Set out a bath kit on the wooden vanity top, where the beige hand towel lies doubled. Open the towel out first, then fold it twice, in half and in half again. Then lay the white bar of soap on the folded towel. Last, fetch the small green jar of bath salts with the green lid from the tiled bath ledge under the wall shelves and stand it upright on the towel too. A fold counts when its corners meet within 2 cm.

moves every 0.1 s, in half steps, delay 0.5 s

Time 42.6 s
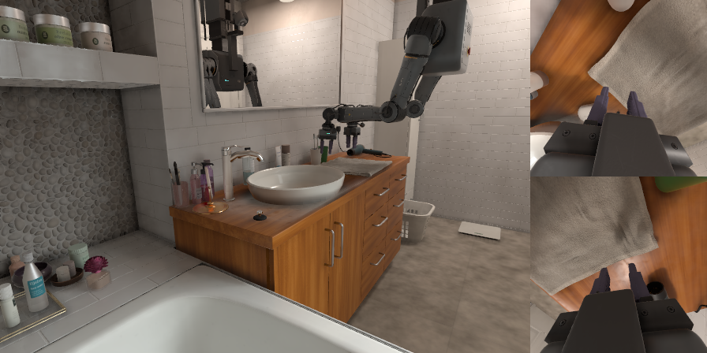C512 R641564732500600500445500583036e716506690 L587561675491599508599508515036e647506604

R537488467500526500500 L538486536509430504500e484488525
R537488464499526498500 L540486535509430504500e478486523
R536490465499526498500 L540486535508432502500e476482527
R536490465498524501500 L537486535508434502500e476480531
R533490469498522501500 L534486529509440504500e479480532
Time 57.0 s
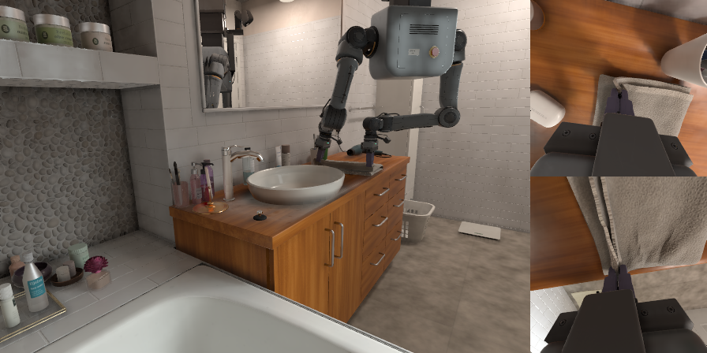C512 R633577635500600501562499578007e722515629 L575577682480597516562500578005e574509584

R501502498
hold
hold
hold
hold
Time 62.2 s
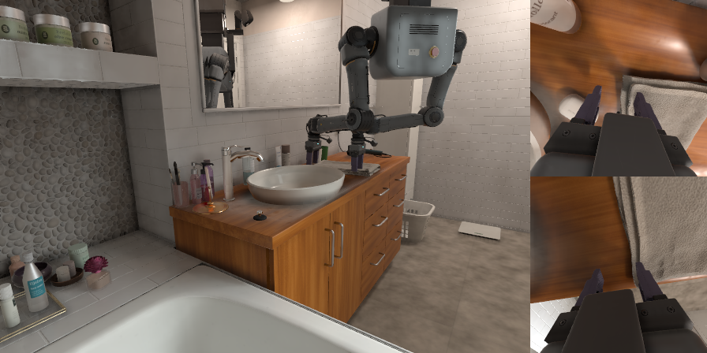C512 R612581627501600501562499578060e701513631 L564579668493600506562500578060e600512583

R502504501 L492502505
L491502507
L492500505
L492498503
R501500498 L493486502
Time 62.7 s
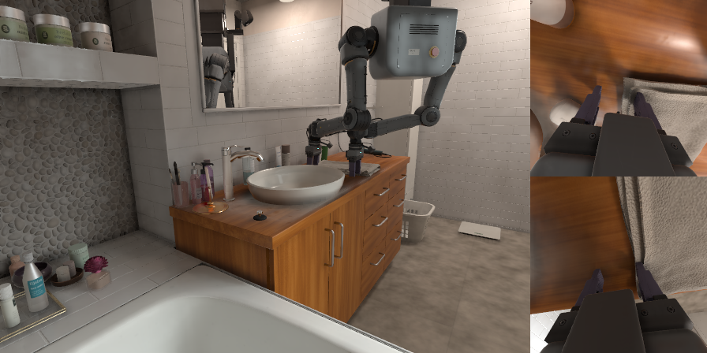C512 R612584628500600501562499578060e700513632 L564583668494600506563499578060e598512583

R501492498 L496472500
R502468501 L497458497
R502446501 L496450494
R500442500 L496454494
R500452500 L495462496
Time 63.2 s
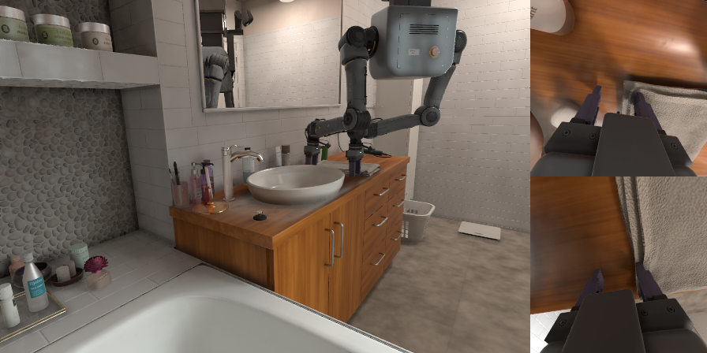C512 R612584628500600501562499578060e700513632 L562582669494600506563499578060e599512584

R500472500 L497478497
hold
hold
hold
R510494508502504501500 L499500497500508500500
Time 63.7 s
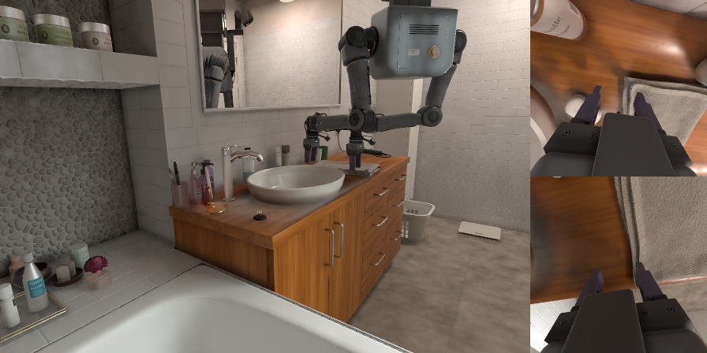C512 R612573628500600501562499578060e702513629 L561571668494600506563499578060e607512586

R522488519503506503500 L501500492498518499503
R542482536505510504500 L505500487498534499500
R558474550507516505500 L505500482497546501505e522500511
R566470558510518506500e568506512 L504500478497554501500e524500511
R564470557511518504500e566502513 L503500480497554501500e526498510
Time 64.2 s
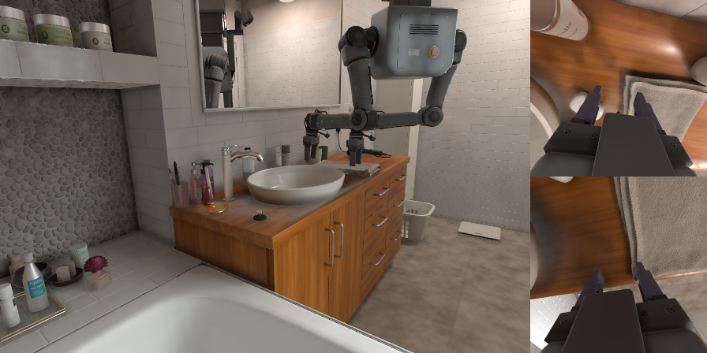C512 R612571628500600501562499578060e703513629 L561569668494600506563499578060e607512587

R540482535506510502500e541498510 L503500486498534499500e516496498
R513494511e514498503 Le503496486
Re499500502 Le496496481
hold
L500500500e493498480
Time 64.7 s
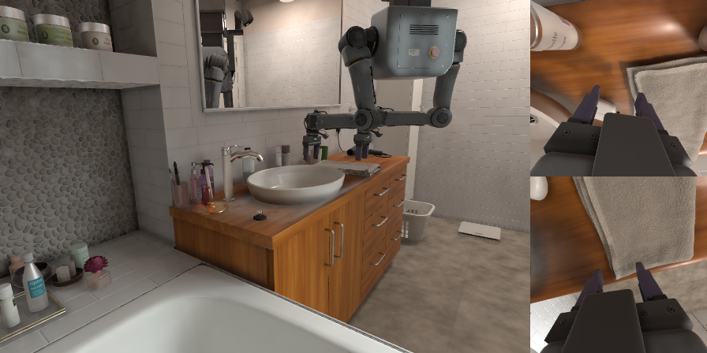C512 R626564640496600508572497569060e719515632 L561569663496600506588501547065e613512589

Le492496477
hold
hold
Le486500486
R512494509502504501500 L501500496499510502500
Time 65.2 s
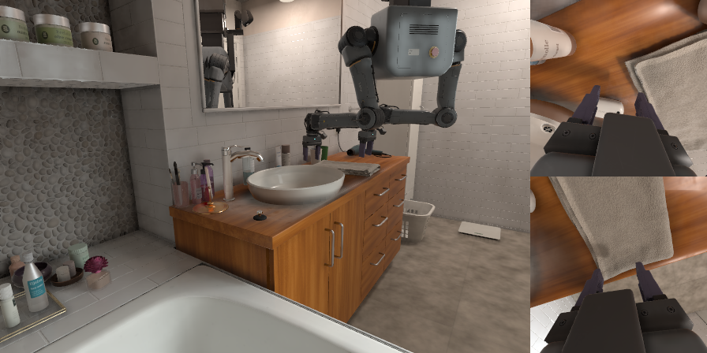C512 R629563643496599510574497567060e721515632 L561569662497600506592501538065e614511585

R539482532507512505500 L504500484497532501500
R553478546509514505500 L503498482497540501500
R535486531 L505500491500524500500
L499500497500508500500e497500497
Le487500495
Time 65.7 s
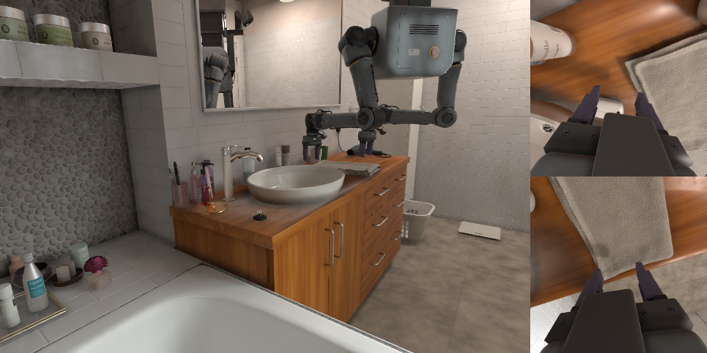C512 R630562644495599510575497566060e722515632 L562569662496600506593501535065e612511582

R500500500 L498500499500500500503
R522490519504506501500 L503500493498516499500
R550476543507514503500 L505500482497540501500
R546478541507512503500 L504500484497538501500e505496491
R521490517503506503500 Le494500493
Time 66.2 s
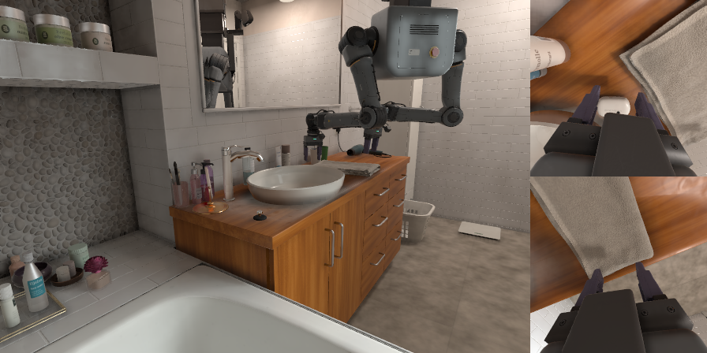C512 R637559649493599514579497562060e730514634 L562569659497600506599502517065e613510581

R501498503 Le488502498
L498498499500500500500e486502497
R508498507501502498500 L501500498500506500500e490502498
R533484530504508501500 L502500488500528500503e504498495
R560472551509516505500e555484498 L503500480497548501504e516494491
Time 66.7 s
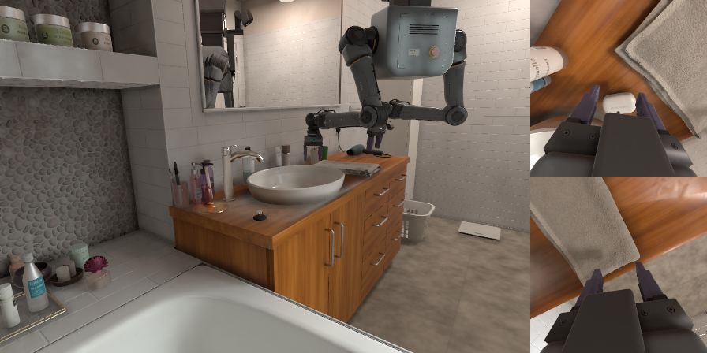C512 R645555656493598519583496556060e738512636 L563569657498600505600502495068e614509580

R573466560510518506500 L507500477496556500500e521492491
R572466562510518506500 L506500474496558500506e521492491
R569466561510520506500 L501498475497558501500e514492491
R571466562510520506500 L503500475498558499500e505494487
R570466562512518507500 L505500476497558501500e499494485
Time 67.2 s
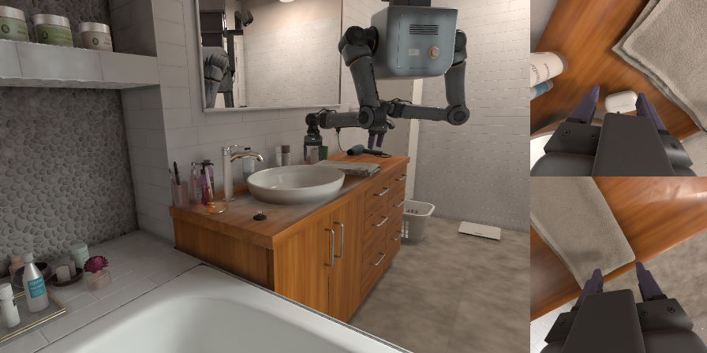C512 R652552662492597522587496550060e744511635 L563569654499600504597502475068e615509578

R569466561513518505500 L504498478497558501504e498494482
R567466558511518504500 L502498477497556501500e500494483
R561470554509516505500 L500498478497550501500e501494486
R547478540507512505500 L500500483497538501500e498496489
R529486526506508502500 L500500489498524499500e495496492
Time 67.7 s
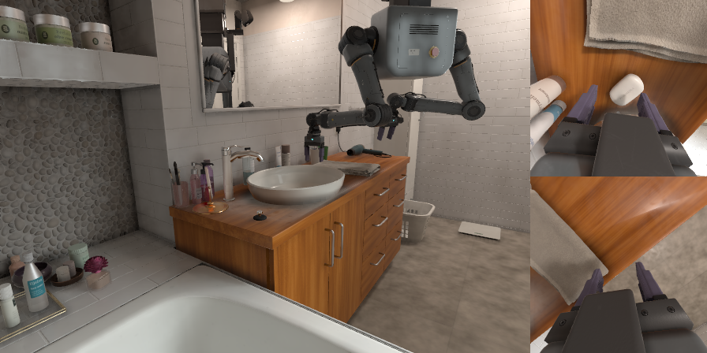C512 R672542679491594533594498533060e761504631 L564569648500600502569501428074e618507575

R512494513 L501500496500512500500e495498496
R504498506
hold
L498500499
hold
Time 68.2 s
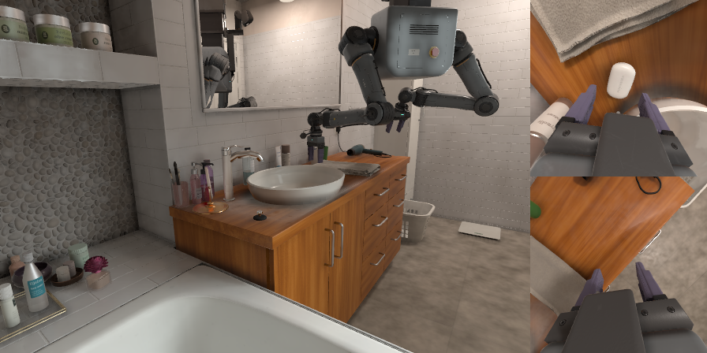C512 R686536691491591541598500520060e765500620 L564568642500600499535499406078e618506572

hold
hold
hold
hold
L502514501498500506500
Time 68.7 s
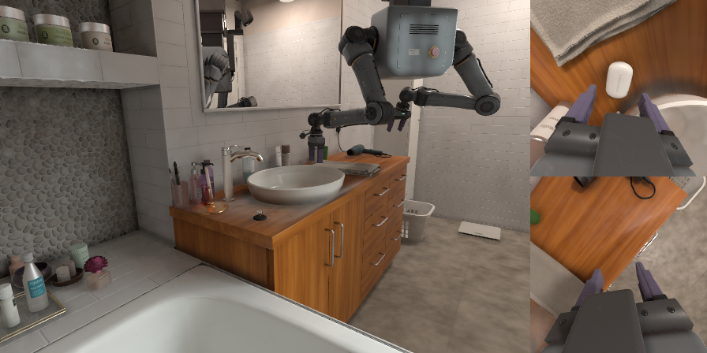C512 R686535692492590542598500520060e766500621 L564568643500600500533500406078e617506571

L502528501496500511500
L502542501495500513500
L504552501495500513500
L504552501496500509500
L500546500
L502536501
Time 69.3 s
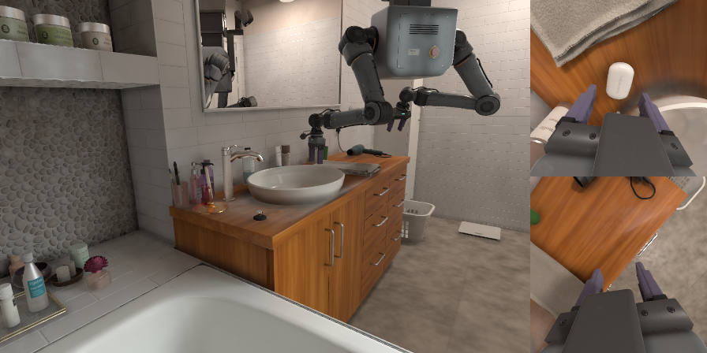C512 R686535692492590542598499520060e766500621 L565571643496600498533500406078e613505568

L502526501
hold
L498502499
L500500500
L502500501500500500495
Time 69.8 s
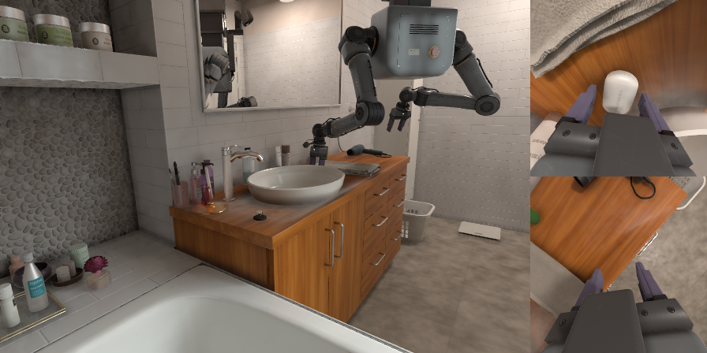C512 R686535692492590542598499520060e766500621 L565585643489599495534499406078e608506568

L500500500
hold
L500500500500500500495
hold
L500500500500500500495
